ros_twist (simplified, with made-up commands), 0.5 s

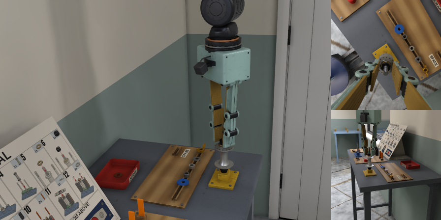R 763 -93 140, 0 0 -100, 74 -67 0, 34. Camera 548 861 612, 34 -86 -37, -94 -35 -6

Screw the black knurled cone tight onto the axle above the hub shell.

twist: {linear: {x: 0.000, y: 0.000, z: 0.000}, angular: {x: 0.00, y: 0.00, z: 0.02}}
gripper: {position: 0.013}
